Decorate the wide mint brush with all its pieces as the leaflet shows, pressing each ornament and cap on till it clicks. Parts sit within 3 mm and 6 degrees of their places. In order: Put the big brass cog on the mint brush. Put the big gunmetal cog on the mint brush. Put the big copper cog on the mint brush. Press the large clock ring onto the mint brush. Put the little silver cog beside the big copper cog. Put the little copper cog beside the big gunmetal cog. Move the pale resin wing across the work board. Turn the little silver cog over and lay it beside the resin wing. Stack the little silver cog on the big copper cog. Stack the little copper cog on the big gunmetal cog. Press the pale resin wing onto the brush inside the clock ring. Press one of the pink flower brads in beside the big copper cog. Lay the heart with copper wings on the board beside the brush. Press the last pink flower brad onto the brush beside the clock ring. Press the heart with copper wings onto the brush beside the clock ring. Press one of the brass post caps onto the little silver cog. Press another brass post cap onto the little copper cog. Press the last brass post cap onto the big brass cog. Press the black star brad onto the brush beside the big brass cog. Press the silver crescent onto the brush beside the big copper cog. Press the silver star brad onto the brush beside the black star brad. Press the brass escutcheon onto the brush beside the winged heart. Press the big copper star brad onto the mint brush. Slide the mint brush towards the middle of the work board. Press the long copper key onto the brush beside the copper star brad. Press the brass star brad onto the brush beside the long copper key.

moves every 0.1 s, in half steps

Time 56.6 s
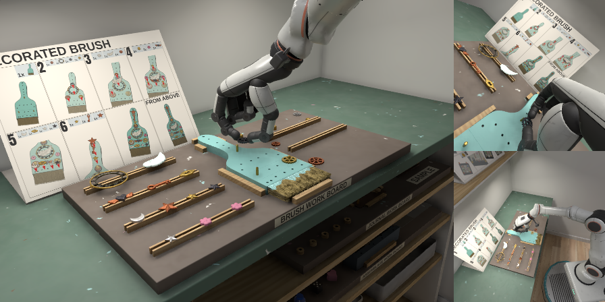C524 R502588452498600502416497554008t525545655i526585657m509563589r485561579l469559572e554485344

R472504495i501491496
Rt500508497i501492496m500501499
R499500498t500505498i501495498r500501499
hold
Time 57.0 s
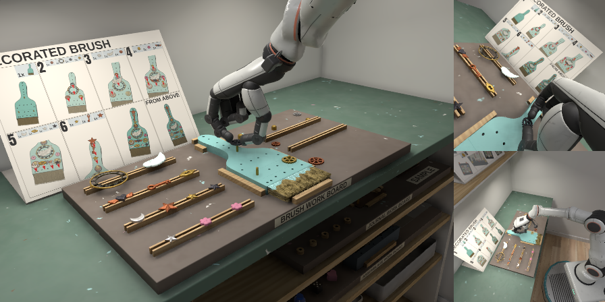C524 R499589452497600502416496554008t524545655i525585657m509564589r485561579l469559572e553485345

hold
hold
hold
R502498499
hold
R502498499
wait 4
R500500500
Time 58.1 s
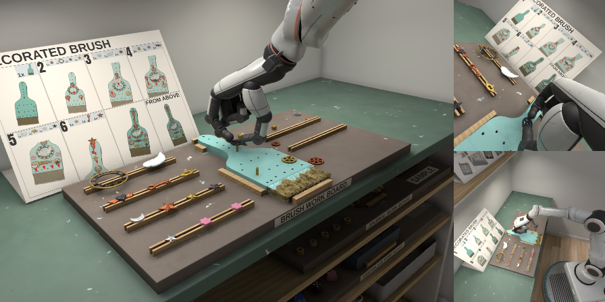C524 R499589452497600502416496554008t524545655i525585657m509564588r485561579l469559572e553485345

R500502500
R501504497
R501506497
R501508497
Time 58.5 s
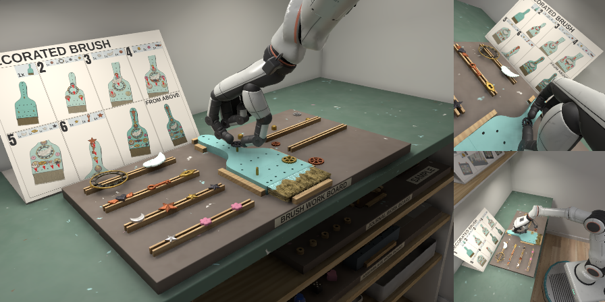C524 R499590452497600502416496554008t524545655i525585657m509564588r485561579l469559572e553485345

R502510499
R502508499
R501508497
R501508497
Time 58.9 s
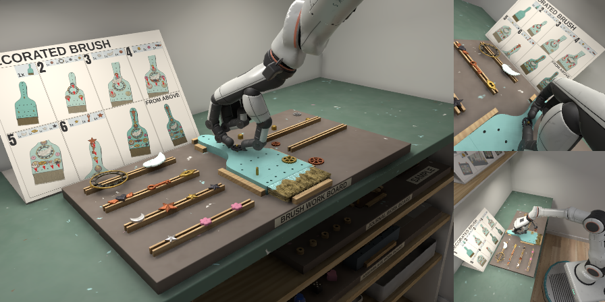C524 R499592452497600502416496554008t524545655i525586657m509564588r485561579l469559572e553486346

R501510497
R502506499
hold
Ri501495497
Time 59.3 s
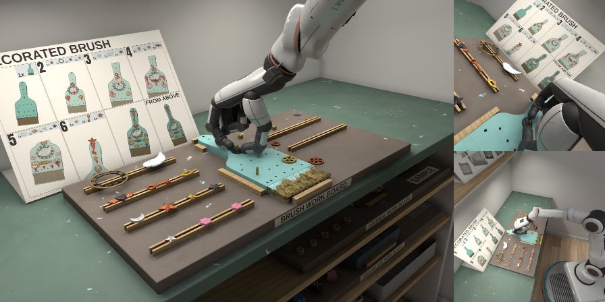C524 R499594452497600502416496554008t525545655i525586657m509564588r485561579l469559572e553486347

Rt501506498i501494497
hold
Rt500503499i500497499
Rt499500500i500500501
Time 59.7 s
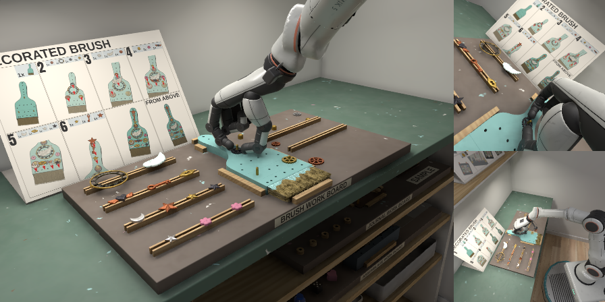C524 R500594452497600502416496554008t525545655i525586657m509564588r485561579l469559572e553486347

Rt500499500i500501500
Rt500498500i500502500
hold
Rt500499500
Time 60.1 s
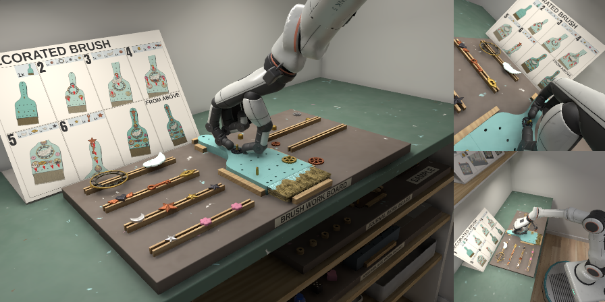C524 R500594452497600502416496554011t525544655i525587657m509564588r485561579l469559572e553486347

R499492498
R499482498i500501500
R508472497t500496500i499506500m500499505r500498503l501498503
R523466494m500499508r500498505l500498505
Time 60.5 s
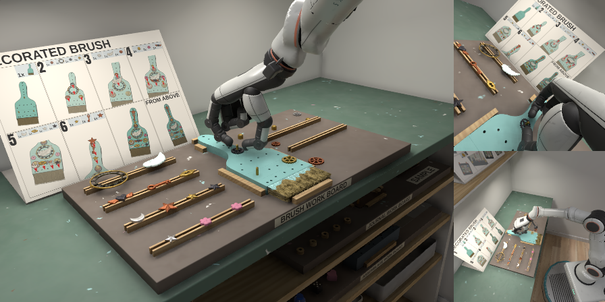C524 R500591452497600502416496554012t525543655i525589657m509564589r486561580l469559572e553485345

R548468492m500499508r501497510l500497509
R571478488m499500509
R589492485m499499508r500500505l501500504
R595502486m500499507r499500503l501500502
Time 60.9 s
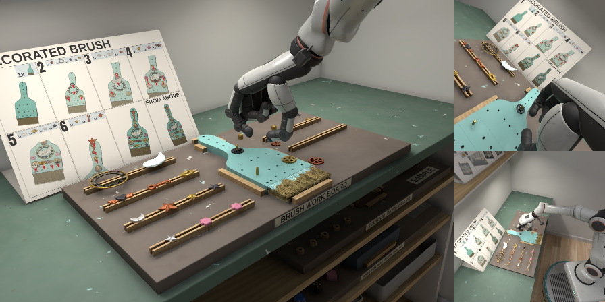C524 R514586450496600503416495554017t524539655i524593657m509563601r486558589l469556581e558483341

R594510485r499500503l501500502
R591514484r500500503
R583516487m500500501r500500502l501500502
R570518489r500499502
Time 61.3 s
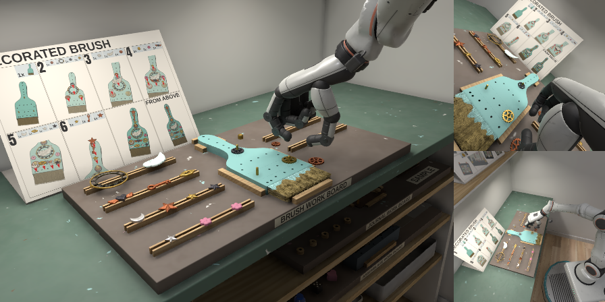C524 R533589447496600503416495554017t525539655i524594657m509562605r486558592l470556583e563482339

R552518491l501499501
R532518493
R517512496
R506504498
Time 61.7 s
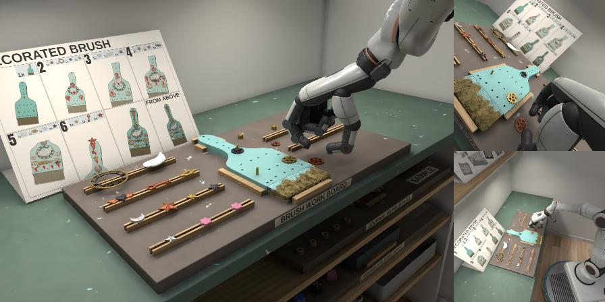C524 R542592446496600502416496554017t525539655i524594657m509562605r486557594l470555584e565483340

hold
hold
hold
hold
R497500499
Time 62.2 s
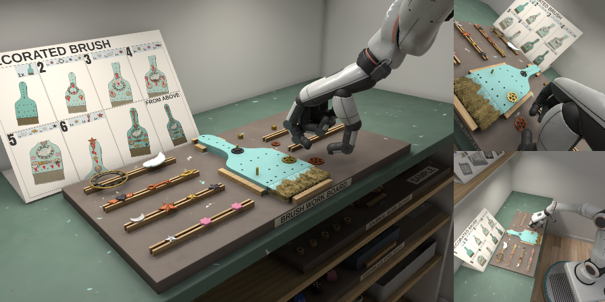C524 R542592446497600502416496554017t525539655i524594657m509562605r486557594l470555584e565483340

hold
R499498498
hold
hold
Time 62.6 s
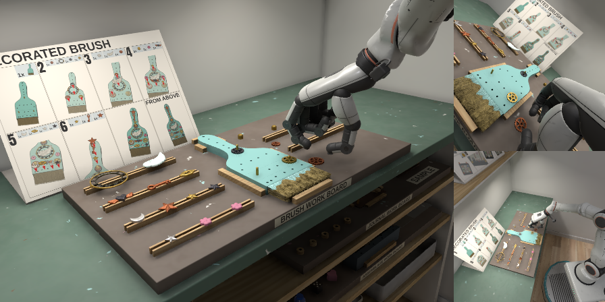C524 R541592446497600502416496554017t525539655i524594657m509562605r486557594l470555584e565483340

R497508495
R494514492
R494518492
R495516493
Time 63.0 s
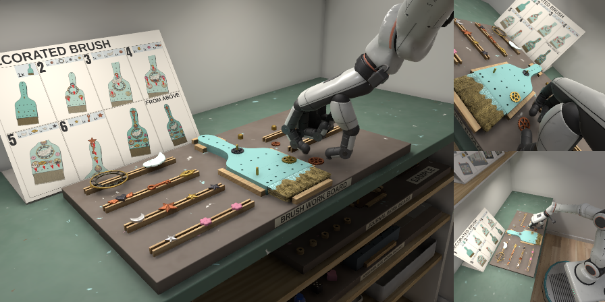C524 R541595445497600502416496554017t525539655i524594657m509562605r486557594l470555584e565483340

R497514495
R498510497
R499506498
hold
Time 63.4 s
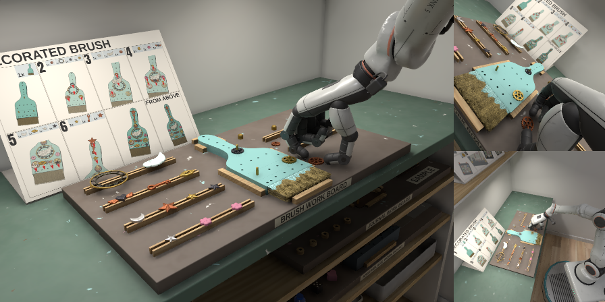C524 R540598445497600502416496554017t525539655i524594657m509562605r486557594l470555584e565483341

R500500500
Rt500503500i500497500
Rt500505500i501494500
hold
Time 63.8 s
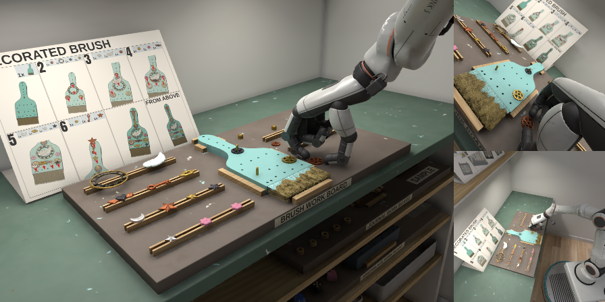C524 R540598445497600502416496554012t525543655i525590657m509562605r486557594l470555584e565483341

Rt500503500i501494500
Rt500497500i500499499
Rt500501498i500495497m500500499r500500499l500500499
Rt501506497i501493496m500500495r500500496l500500497
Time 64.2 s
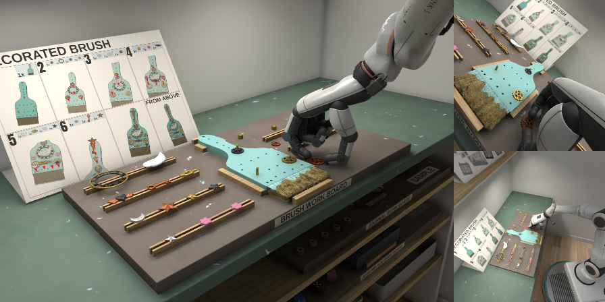C524 R540598445497600502416496554011t524542654i525587656m509562605r486557593l470555584e565483341

Rt501511496i502489496l501500496
Rm500500495r500500496l501501496
Rm500500496r500500496l501501496
Rm500500496r500500496
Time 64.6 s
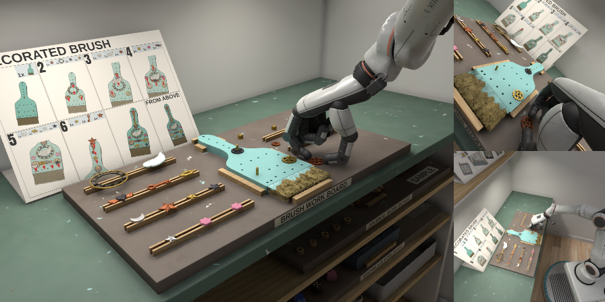C524 R540598445497600502416496554011t525542655i525587657m509562598r486557588l470556579e565483341

Rm500500496r500501496l501501497
Rm500500496r500501496l500501497
Rm500500496r500501496l500501497
R501490497m500500496r500501496l500501497
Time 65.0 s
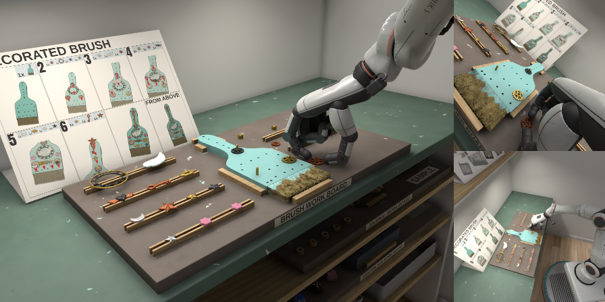C524 R540598445497600502416496554011t525542655i525587657m509562593r486558583l470557575e565483341

R497480495
R482468488m500501497r499502498l500501498
R465462478
R441460463502498499500
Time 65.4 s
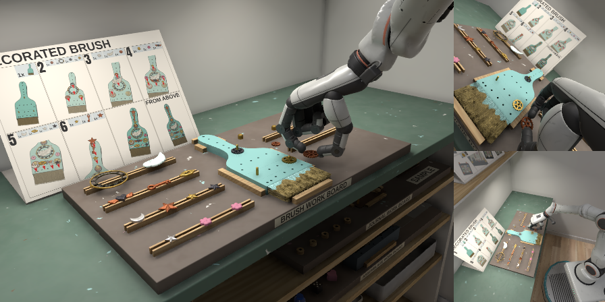C524 R535591442497600502416496554012t525542655i525587657m509563589r486559581l469559573e564481337

R419464449i502489495m500501499r500502499l500501499
R409472441
R412480441
R422490449
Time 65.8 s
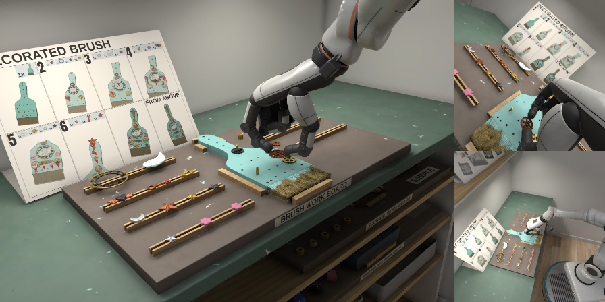C524 R516586430498600503416497554012t525542655i526587657m509564589r486561580l469560572e560478324

R436500459
R458510473
R477512484
R493510493
